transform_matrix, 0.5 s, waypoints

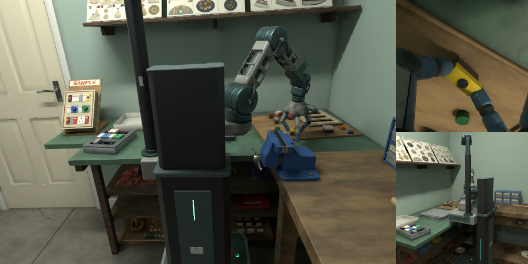R 340 -473 48, 14 -2 -99, 16 99 0, 38, tips 0 -28 156, 114 0 145, 0 29 156, -114 0 146. Base. Camera -894 -99 539, 92 10 -37, 8 -100 -6
matrix: -0.978 0.157 0.136 0.340 0.156 0.988 -0.021 -0.473 -0.137 0.000 -0.991 0.048; gripper: 0.038; thumb: 0.000 -0.028 0.156; index: 0.114 0.000 0.145; middle: 0.000 0.029 0.156; ring: -0.114 0.000 0.146
base: 0.000 0.000 0.000

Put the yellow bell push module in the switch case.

matrix: -0.987 0.078 0.139 0.360 0.077 0.997 -0.012 -0.433 -0.140 -0.001 -0.990 0.112; gripper: 0.024; thumb: 0.000 -0.003 0.143; index: 0.100 0.000 0.154; middle: 0.000 -0.009 0.134; ring: -0.099 0.000 0.154
